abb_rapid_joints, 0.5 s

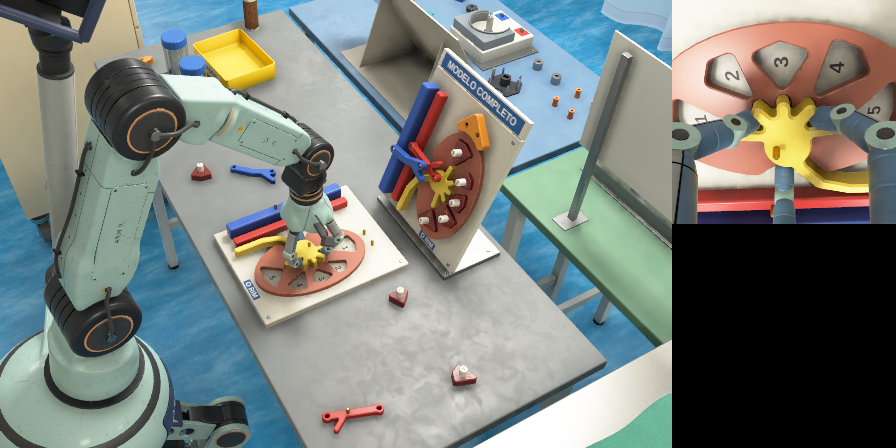R joints -24 4 121 -6 44 -135, 334 156 40, 0 1 -100, -96 28 1, 50, tips 0 -30 146, 30 15 146, -31 18 146. Torso joints 135. Base. Camera 194 -767 1104, 14 67 -73, 98 -20 0
MoveAbsJ [-24.4,4.1,120.9,-6.0,44.2,-135.4], vmax, fine, tool0;
g_MoveTo 50.2;
Set_thumb [0.0,-30.4,145.5];
Set_index [29.6,14.8,145.9];
Set_middle [-30.9,18.3,146.1];
Set_torso [134.6];
Set_base [0.0,0.0,0.0];

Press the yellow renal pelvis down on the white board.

MoveAbsJ [-24.3,4.6,121.0,-5.9,43.9,-135.6], vmax, fine, tool0;
g_MoveTo 74.3;
Set_thumb [0.0,-45.8,146.5];
Set_index [39.8,23.6,146.5];
Set_middle [-39.3,23.0,146.1];
Set_base [-0.1,0.0,0.0];
